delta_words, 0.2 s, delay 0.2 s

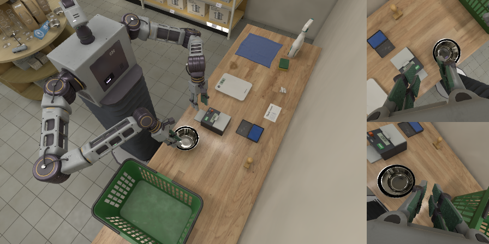R -82 956 416, 53 84 -13, 2 -16 -99, 16. L 42 924 619, 7 96 -28, -82 -11 -57, 50. Camera 1205, -4 88 48, 100 5 0

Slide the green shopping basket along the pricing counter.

R left 29 up 45 near 90 tipaway 2 cw 15 tipright 1 open 41 L right 0
